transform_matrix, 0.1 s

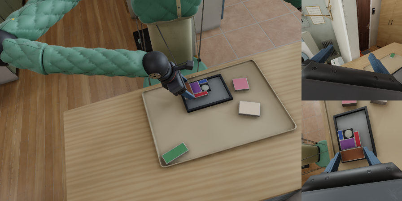R 580 30 49, -9 47 -88, 98 18 -1, 70. L 573 487 368, 97 -25 -7, -26 -90 -36, 110. Camera 1116 -10 831, -54 -11 -84, 6 98 -17
right matrix: -0.157 0.983 -0.090 0.580 0.866 0.181 0.465 0.030 0.474 -0.005 -0.881 0.049; gripper: 0.070
left matrix: -0.025 -0.258 0.966 0.573 -0.365 -0.897 -0.249 0.487 0.931 -0.359 -0.072 0.368; gripper: 0.110

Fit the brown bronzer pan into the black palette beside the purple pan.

right matrix: -0.155 0.984 -0.084 0.580 0.869 0.176 0.463 0.029 0.470 -0.001 -0.883 0.047; gripper: 0.065
left matrix: -0.026 -0.257 0.966 0.573 -0.366 -0.897 -0.249 0.487 0.930 -0.360 -0.071 0.368
